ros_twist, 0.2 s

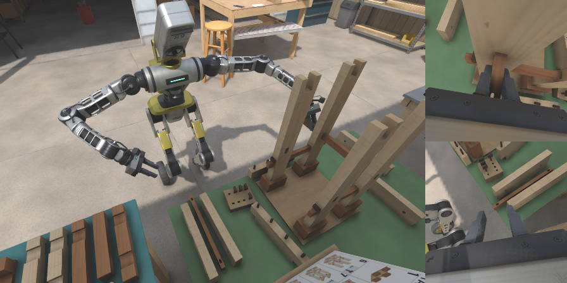R 419 -248 314, 32 66 -68, 91 -41 2, 39. L 524 598 323, 68 0 -74, -1 -100 0, 19. Base. Camera 1054 -263 1077, -64 31 -71, 44 90 -1

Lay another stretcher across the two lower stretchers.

right_twist: {linear: {x: 0.000, y: 0.000, z: 0.000}, angular: {x: 0.00, y: 0.00, z: 0.00}}
right_gripper: {position: 0.039}
left_twist: {linear: {x: 0.036, y: -0.001, z: 0.000}, angular: {x: 0.00, y: 0.00, z: 0.00}}
left_gripper: {position: 0.000}
cmd_vel: {linear: {x: 0.000, y: 0.000}, angular: {z: 0.00}}
